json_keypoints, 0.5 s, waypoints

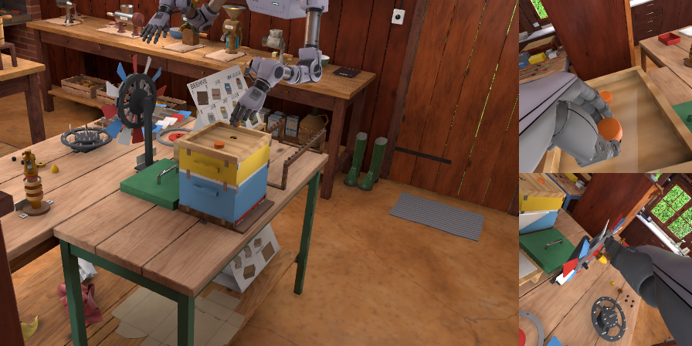R 430 -299 448, 9 5 -99, 87 48 10, 28, tips 55 104 74, 30 140 101, 5 154 102, -20 145 97, -44 122 85. L 583 356 326, 17 -31 -94, -91 -40 -4, 28, tips 15 -25 124, 22 -68 125, 5 -68 125, -12 -43 55, -28 -40 51. Base. Camera 1746 1503 962, -67 -59 -46, -69 72 8
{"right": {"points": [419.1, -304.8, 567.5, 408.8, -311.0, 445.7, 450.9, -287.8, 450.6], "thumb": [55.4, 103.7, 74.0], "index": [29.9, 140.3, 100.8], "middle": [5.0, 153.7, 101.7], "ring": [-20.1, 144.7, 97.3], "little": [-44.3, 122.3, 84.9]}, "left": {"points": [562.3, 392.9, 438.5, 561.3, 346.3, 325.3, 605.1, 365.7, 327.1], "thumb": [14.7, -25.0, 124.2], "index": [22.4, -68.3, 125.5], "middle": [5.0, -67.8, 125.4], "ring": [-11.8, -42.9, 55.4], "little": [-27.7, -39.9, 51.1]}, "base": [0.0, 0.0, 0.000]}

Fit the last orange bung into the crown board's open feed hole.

{"right": {"points": [419.1, -305.3, 567.3, 408.6, -311.4, 445.5, 450.9, -288.1, 450.3], "index": [29.9, 143.3, 96.8], "middle": [5.0, 153.2, 101.6], "ring": [-20.0, 144.6, 97.3], "little": [-44.2, 122.4, 84.9]}, "left": {"points": [571.5, 396.3, 416.1, 578.4, 353.5, 303.0, 608.7, 367.7, 304.4], "thumb": [17.4, -51.0, 115.8], "index": [21.4, -53.7, 121.5], "middle": [5.0, -54.2, 120.4], "ring": [-11.6, -42.5, 55.7], "little": [-27.5, -40.0, 51.0]}}
